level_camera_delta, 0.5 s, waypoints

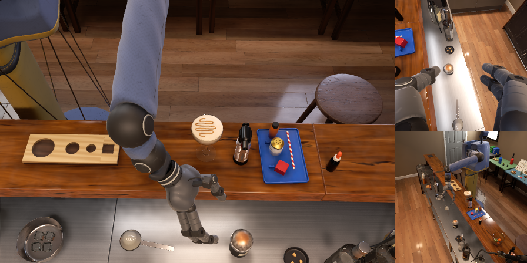R 45 889 323, 56 80 -23, -31 -5 -95, 93, tips 0 -59 177, 15 57 178, -15 57 178. Base. Camera 1308, 0 84 54, 100 0 0

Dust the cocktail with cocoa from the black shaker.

R552641508503459493501t500499500i500500500m500500500 B500500500
